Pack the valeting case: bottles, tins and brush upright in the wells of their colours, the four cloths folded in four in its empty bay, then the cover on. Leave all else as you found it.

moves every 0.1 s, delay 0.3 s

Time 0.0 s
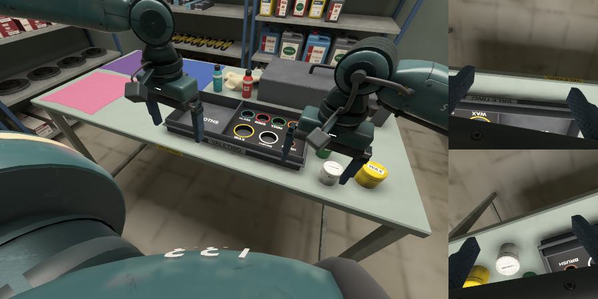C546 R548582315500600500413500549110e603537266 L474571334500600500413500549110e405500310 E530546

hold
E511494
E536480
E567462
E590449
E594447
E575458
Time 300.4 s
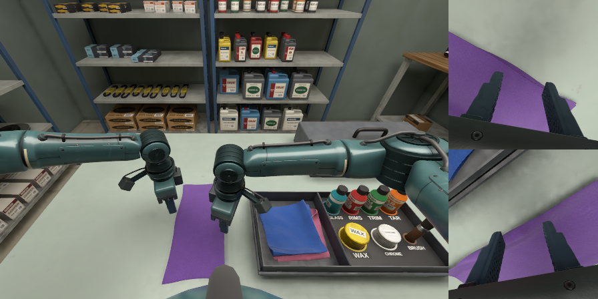C540 R503622320500600499472499404046e576554309 L462621332501600500471500596048e399544297 E500540

R494505510500486500500 L505505491500514500500
R495506507500489500500 L505505494500511500500
R494509505500494501500 L506509496500506500500
R493512504 L507513496
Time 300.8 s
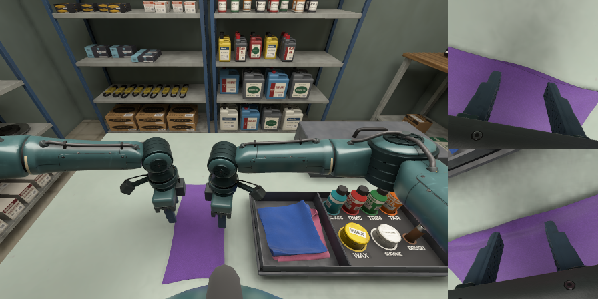C540 R500625325500600500495500400050e572555310 L465623327501600500494500600052e399546297 E500540

R493513502501500500500 L507513498
R494511500 L506512499
R497507500
L501502500
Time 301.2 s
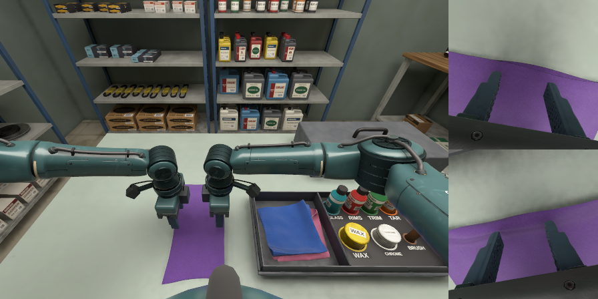C540 R497629327500600500501500400050e568558309 L467628326501600500499500600052e402548298 E500540

hold
hold
R501505500 L500504500
R502509501 L500508500500500501500
R501510501 L500508500e505500503
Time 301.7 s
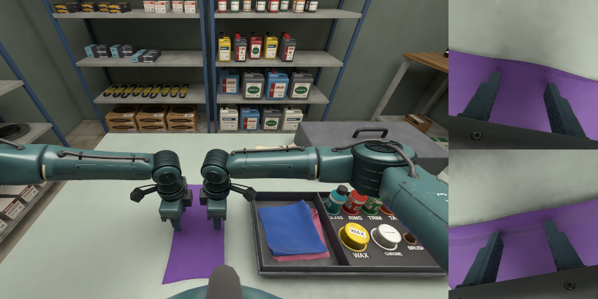C540 R496631327500600500501500400050e567559309 L468630326501600500499500600052e403549299 E500540

R500507500 L501506500
R500506499 L501505500
R500505500 L500505499
L500504500
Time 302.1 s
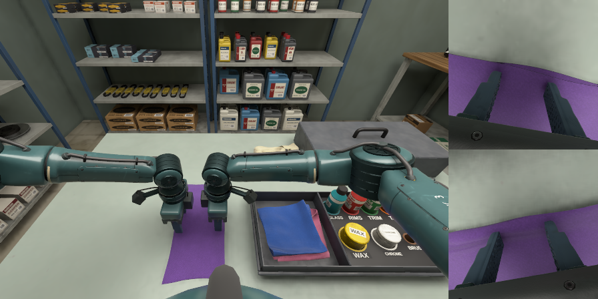C540 R497635327500600500501500400050e567561309 L469633326500600500499500600052e404550300 E500540

L500504500
hold
hold
R500501500499500500493 L499503500500500500493
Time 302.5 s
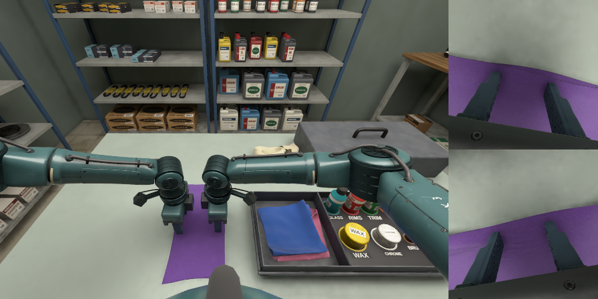C540 R497636327500600500501500400050e567561309 L469634326500600500499500600052e404551300 E500540

hold
R500501500500500500500 L500502500500500500494
R500501500500500500504
hold
hold
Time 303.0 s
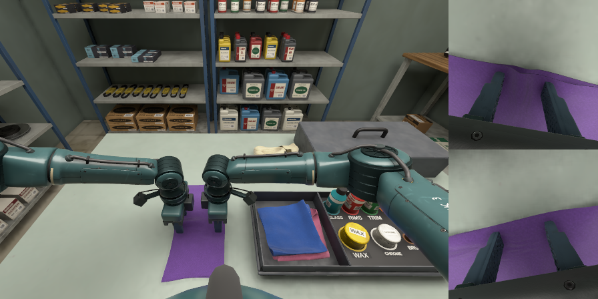C540 R497636327500600500501500400050e567561309 L469634326500600500499500600042e404551300 E500540

R500501500500500500505
R500501500500500500508
R500501500500500500510
hold
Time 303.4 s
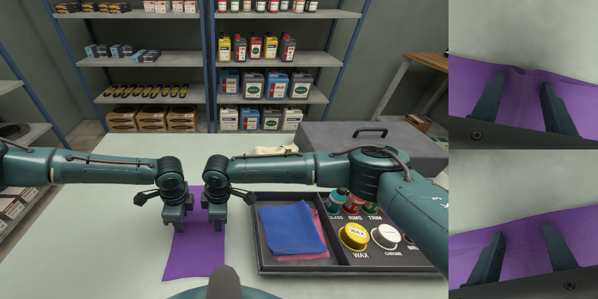C540 R497636327500600500501500400043e567561309 L469634326500600500499500600042e405551300 E500540

R500501501500500500493 L499502500500500500493
R500501501500500500493e499497501
hold
R500501500500500500493 L500502500500500500497
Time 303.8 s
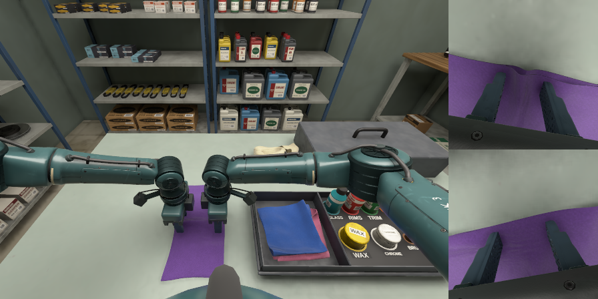C540 R497636327500600500501500400051e567561309 L469634326500600500499500600040e404551300 E500540

hold
hold
R501502500500500499497
hold
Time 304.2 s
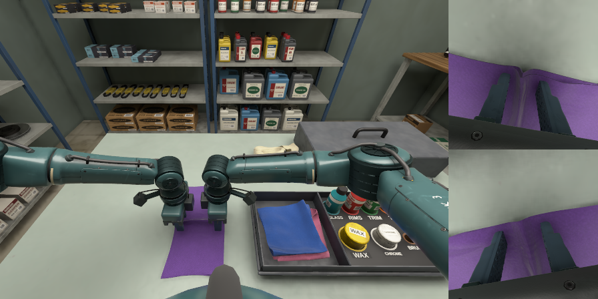C540 R497636327500600500501500400037e567560309 L469634326500600500499500600032e404551300 E500540

hold
L499502500500500500503
R501501501500500500493 L499502500500500500493
L499502500500500500493
